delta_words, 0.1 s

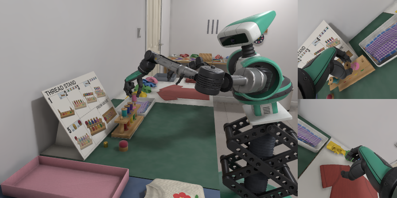R 172 368 1605, -38 92 12, -87 -40 28, 47, tips 14 16 124, 21 78 125, 4 78 125, -13 78 122, -28 80 110. L -73 336 1152, 1 100 -1, 95 -1 -31, 18, tips 15 -28 124, 24 -60 125, 6 -62 125, -10 -43 55, -22 -42 50. Base. Camera 496, 0 30 95, 100 -1 0

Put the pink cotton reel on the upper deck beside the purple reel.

R right 0t500500500i500500500r500501500l500500500 L left 9 down 4 away 4 tipaway 0 close 15t503476492i498511496m499513495r500500500l500500500 B500500500
